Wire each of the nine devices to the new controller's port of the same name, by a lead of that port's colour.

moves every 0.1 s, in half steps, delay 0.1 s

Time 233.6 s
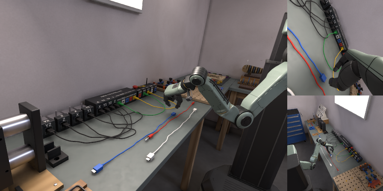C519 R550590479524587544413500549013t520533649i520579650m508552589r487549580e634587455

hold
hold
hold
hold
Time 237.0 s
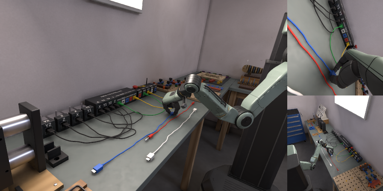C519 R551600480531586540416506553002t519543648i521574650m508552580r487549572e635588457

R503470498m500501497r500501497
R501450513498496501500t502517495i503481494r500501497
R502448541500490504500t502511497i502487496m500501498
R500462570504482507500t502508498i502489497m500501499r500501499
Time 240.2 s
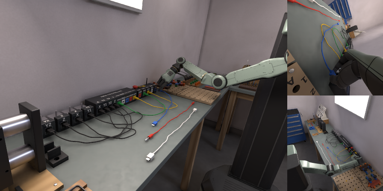C519 R540594574455587522454500411003t521542649i521574650m509554575r487552567e633558529

R492498502500502500500t501510497i501490497
R490498503500504500500
R490498503
R492498502
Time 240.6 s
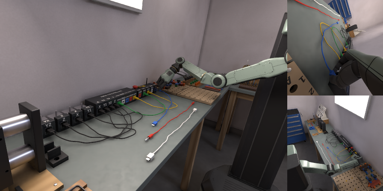C519 R538594575456587523453500412004t522541649i521574650m509554575r487552567e632557530

R493500504
R496500505
R500500504
R501500506t500510497i502489497
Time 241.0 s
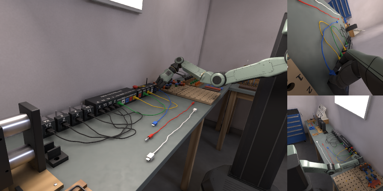C519 R537594576456587523453500412004t522541649i521575650m509554575r487552567e631555530

R500500507t500512496i502486496
R499500505t500514495i502484495
R498500504t501516495i503481494
Rt501518494i503479493
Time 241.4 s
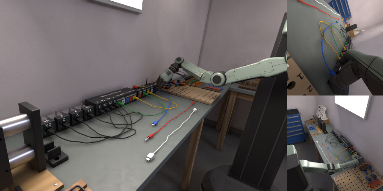C519 R537594576456587523453499412003t521542648i521575650m509554575r487552567e631554531

R496502505t502520493i504477492
hold
R498500504
hold
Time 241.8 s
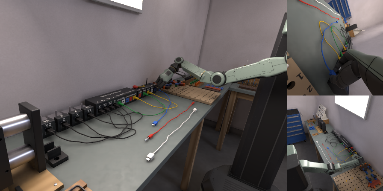C519 R537594576456587523453499412003t521542648i522574650m509554575r487552567e631554531

hold
R494500506t502523491i504473490
R491502508t503531487i505466485
R487502510t503532486i505465484
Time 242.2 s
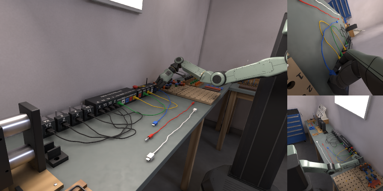C519 R537594576456587523453499412002t521543648i522574650m509554575r487552567e631554531

R487504510503498501500
R486502511
R485504514
R487504513
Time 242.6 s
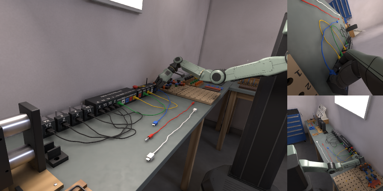C519 R535594577456587522454500411002t522544648i522574650m509554575r487552567e629550532

hold
hold
hold
R500502504501504502500
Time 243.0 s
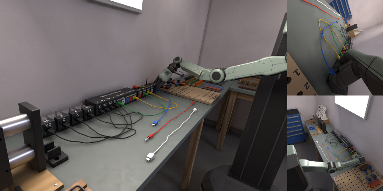C519 R535594577456587522455500411001t524544647i522575651m509554575r487552567e629549532

R506500499501508502500
R506498499
R506498499
hold
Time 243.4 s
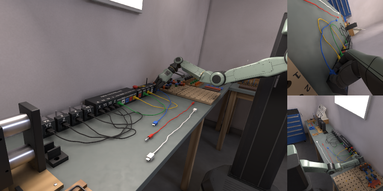C519 R535594577456586524452500412001t522544648i521575651m509554575r487552567e631554531

hold
Rt502524490i504472489
R503496501t500508497i501490497
R503494501t501500500i501500500
R504490500t500499500i501500500
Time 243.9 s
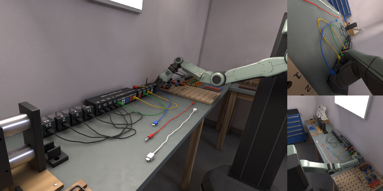C519 R535594577456586524452500413002t521543648i521576651m509554575r487552567e631554531

R511472495i501500500
R517458490499502498500t500499500
R525466483497514499500t499495500i499502499m500499502r500499502
R530484477495524499500t499491501i499505500m500499507r500498506
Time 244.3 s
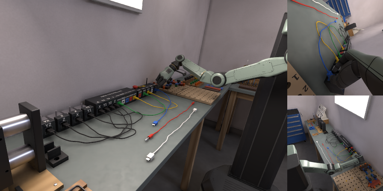C519 R538588576456587525451500413004t521542648i522577651m509554575r487552567e632556530

R533494473493528497500i499503500r500497508
R532494471495528499500t499495501m499500506r500498508
R534496472495530499500r500499506
R529498478495524499500m500500503
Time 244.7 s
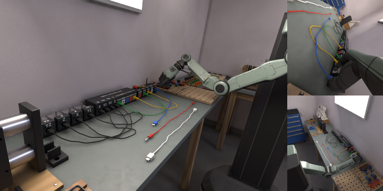C519 R545586570463588530434497425014t520534649i520581650m508553583r487548576e637569523

R513500487497512499500m500500503
hold
Rm500500503
hold
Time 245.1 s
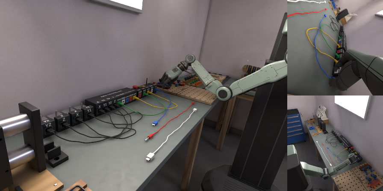C519 R549585567467589532426496433015t520533649i520581650m508553586r487548579e640574519

Rt500499500i500501500
Rt500491502i499511502m500500501
Rt499475502i498527502
Rt500463499i499537498m500500501
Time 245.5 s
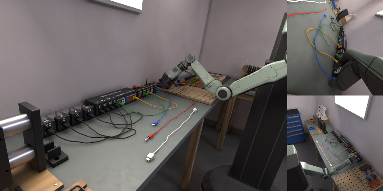C519 R549585567467589532426496433025t520527650i520589652m508553589r487548579e640574519

Rt500466496i500530495
Rt501479496
hold
Rt500497500
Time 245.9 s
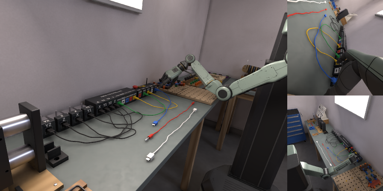C519 R549585567467589532426496433080t520489647i519624648m508553589r487548579e640574519

hold
R503500498500502500500t499508501i500492502
R521506485497516499500t500512501i500488502
R541510468492534498500t500513501i500487502
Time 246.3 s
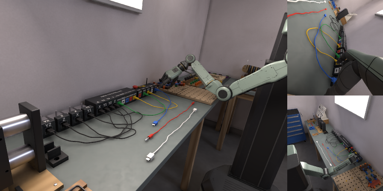C519 R550586567468589532424496435075t519492648i519620649m508553589r487548579e641574519

R556512457492546498500t500511500i500489500
R562514453491550496500t500510500i500490500
R568514450489556497500t500509499i500490496
R573512444488562496500t500509494i500490490
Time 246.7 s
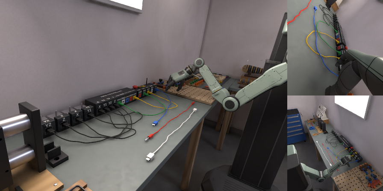C519 R563589557481592535406494465052t519507649i519604650m508553589r487548579e649587508

R579512438487566494500t501511485i501491485
R582512438487566494500t502510483i503492485
R579518441488564496500i502491491
R573524444488562496500t501505494i501491496
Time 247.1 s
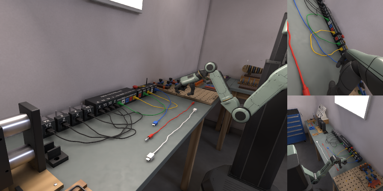C519 R581591544499595530401495515031t521521632i522590632m508553589r487548579e659597492

R562526453490552495500t501507497i501490499
R550524463492540495500t501510499i501495500
R532518476495528496500i500497500
R513508490t500502500
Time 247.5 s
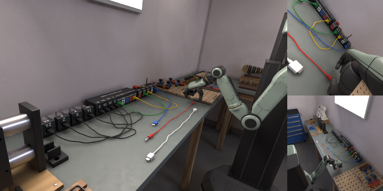C519 R594597534510597522413498549017t522530629i523580630m508553589r487548579e668602481

Rt500501500i500499500
Rt500502500
R500500500499500498500t500501499i500497499
Rt500506497i501492497m500500497r500501498
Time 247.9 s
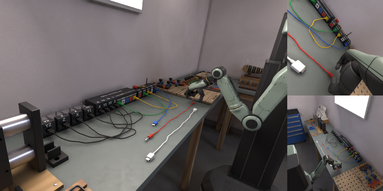C519 R595597533512597521415499552014t523533629i523579630m508553589r487548579e668602480

Rt500501500i500499500m499500500r500500501
R502508503501500502500i500503501m500500501r500500501
R506520510504502507500m500500502
R507526512505502509500
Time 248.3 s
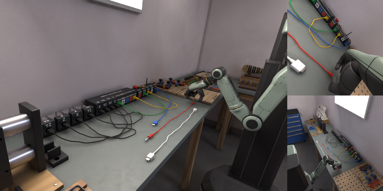C519 R596599534510597522415497553012t522534629i524578630m508553589r487548580e671603479

R505526509
R503524505
R502524503501502502500
R500518500
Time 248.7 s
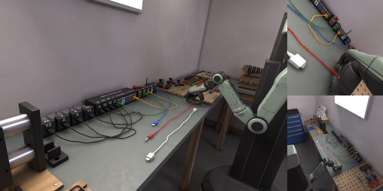C519 R596604536508597523415495553012t522534629i524579630m508553590r487548580e675604477

hold
Rt500499501i499500501
hold
hold
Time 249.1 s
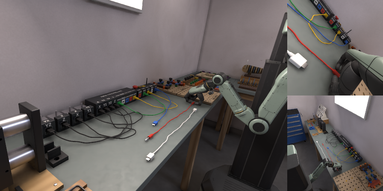C519 R596605536508597523416494553012t521535628i523578630m508553590r487548580e677604476

Rt501503501i500497500
Rt501504501i501495501
Ri501495500
Ri501495500
Rt500502500i500495500
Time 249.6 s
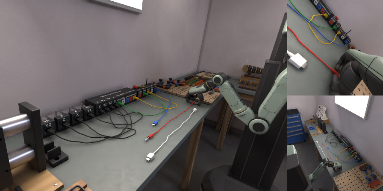C519 R596605536508597523416494553006t522538628i524574630m508553590r487548580e677604476

Ri500496500
Rt500502501i500496501
Rt500503501i500496501
Rt501500500i500499500
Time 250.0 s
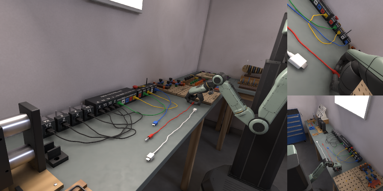C519 R596605536507597523416494553002t522540628i524570630m508553590r487548580e677604476

Rt501504498i501496498m500500497r500500498
Rt502507496i502493496m500499496r500500496
Rt502508496i502492496m500500496
R502506499t501509497i501491497m500500496r500500496
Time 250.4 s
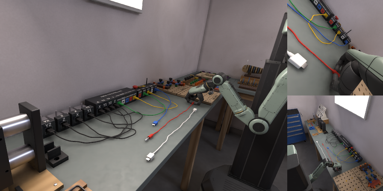C519 R596605536508597523416494554000t522541627i525569629m508552586r487548577e677604476

Rm500500496r500500497
Rm500500496r500500497
Rm500500496r500501497
hold
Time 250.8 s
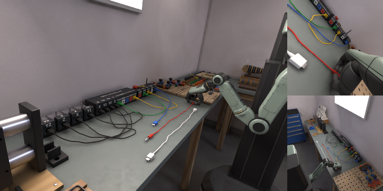C519 R596605536507597523416494553000t522542628i525568630m508552581r487549573e677604476

R503492501i502491496m500500496r500501497
R503468501
R490450499501492497500t501507497i501493496m500501497r500501497
R473450493500480496500t501504499i500496498
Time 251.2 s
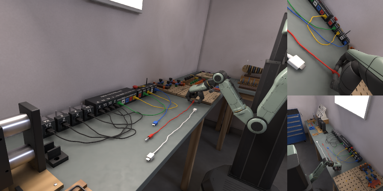C519 R596601536508597523415494553000t522542628i525568630m508553577r487550569e675604477

R451462488498468497500t501503499i500497498m500501499r500502498
R434476484497458495500
R426486482497452495500t501504498i501496498
R421490482498450497500t501505498i501495498
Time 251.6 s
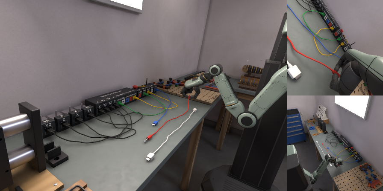C519 R584593533505597524404498528001t522541628i524569630m508554576r487552567e663600484

R423494481499450498500t501506497i501494497
R423496481500450500500t501507497i501493496
R422498480498448501500t501508497i501492496
R420500481498448501500t501509496i502491495
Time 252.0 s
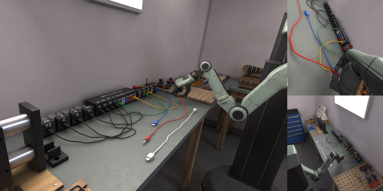C519 R567592529498597525401501490001t522541628i524568630m508554576r487552567e652595490

R421500482499450503500
R420500481499450503500t501510496i502490495
R422500480498448501500
R422502480498448501500
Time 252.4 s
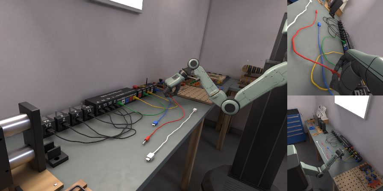C519 R549592525489597522412501453000t522542628i525568631m508554576r487552567e641587496

R423506481499450503500
R429510483499454503500
R434512484498458501500
R442512486498460501500
